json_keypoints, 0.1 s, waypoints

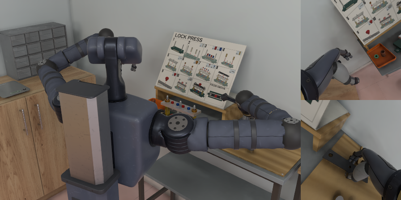R 515 -370 835, 0 0 -100, 96 -28 0, 33, tips 15 22 124, 25 70 126, 7 70 126, -10 40 66, -21 39 59. L 573 274 1001, 0 0 -100, -96 29 0, 73, tips 15 -3 124, 24 -91 126, 6 -91 125, -10 -40 66, -22 -39 59. Base. Camera -777 -562 1561, 81 42 -42, 46 -89 -1
{"right": {"points": [514.9, -370.3, 954.7, 489.7, -362.9, 834.7, 540.3, -377.9, 834.8], "thumb": [14.8, 22.3, 124.4], "index": [24.5, 70.0, 125.9], "middle": [6.6, 70.0, 126.1], "ring": [-9.8, 39.9, 66.0], "little": [-21.0, 39.5, 59.5]}, "left": {"points": [573.6, 274.0, 1120.8, 528.7, 287.5, 1000.9, 618.0, 259.9, 1000.8], "thumb": [15.2, -2.6, 124.3], "index": [23.6, -91.3, 125.6], "middle": [5.8, -90.8, 125.5], "ring": [-9.9, -40.0, 65.8], "little": [-21.6, -39.0, 59.1]}, "base": [0.0, 0.0, 0.000]}

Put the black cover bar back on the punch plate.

{"right": {"points": [514.3, -369.7, 955.2, 496.9, -364.5, 835.2, 531.7, -375.3, 835.2], "thumb": [16.7, 40.9, 119.7], "index": [22.5, 59.6, 123.0], "middle": [5.7, 59.5, 122.2], "ring": [-9.8, 39.9, 63.0], "little": [-21.0, 39.5, 56.5]}, "left": {"points": [573.3, 274.2, 1120.9, 528.5, 287.7, 1000.8, 617.9, 260.0, 1000.9], "thumb": [15.3, -2.2, 124.4], "index": [23.5, -91.1, 125.7], "middle": [5.8, -90.6, 125.5], "ring": [-9.9, -39.9, 65.8], "little": [-21.4, -39.0, 59.1]}, "base": [0.1, 0.0, 0.000]}
